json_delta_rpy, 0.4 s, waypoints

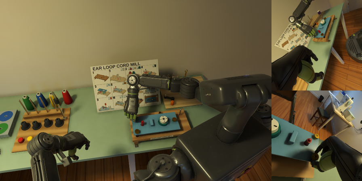R 471 103 857, -1 1 -100, -80 61 1, 13, tips 15 26 124, 15 65 125, 7 44 74, -10 40 66, -21 39 60. L 332 432 996, -1 -1 -100, -40 92 0, 25, tips 15 -19 125, 15 -74 125, 7 -44 74, -10 -41 66, -21 -39 60. Base. Camera -145 405 1770, 63 -32 -71, -48 -88 -3

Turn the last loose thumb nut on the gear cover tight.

{"right": {"position": {"x": 0.8, "y": -0.2, "z": -0.4}, "rotation": {"roll": -0.3, "pitch": -0.5, "yaw": -3.0}, "grip": 0.12, "thumb": {"thumb_x": 0.0, "thumb_y": 2.3, "thumb_z": -0.5}, "index": {"index_x": 0.1, "index_y": -2.6, "index_z": 0.5}, "middle": {"middle_x": -0.1, "middle_y": 0.1, "middle_z": -0.2}, "ring": {"ring_x": 0.0, "ring_y": 0.1, "ring_z": -0.7}, "little": {"little_x": 0.3, "little_y": -0.1, "little_z": 0.1}}, "left": {"position": {"x": 0.1, "y": 0.0, "z": 0.0}, "thumb": {"thumb_x": 0.3, "thumb_y": -0.4, "thumb_z": -0.3}, "index": {"index_x": 0.0, "index_y": -0.1, "index_z": 0.0}, "middle": {"middle_x": 0.0, "middle_y": 0.0, "middle_z": 0.1}, "ring": {"ring_x": -0.1, "ring_y": 0.1, "ring_z": -0.8}, "little": {"little_x": -0.5, "little_y": 0.1, "little_z": -0.4}}, "base": {"forward": 0.0, "left": -0.1, "turn_left": 0.0}}
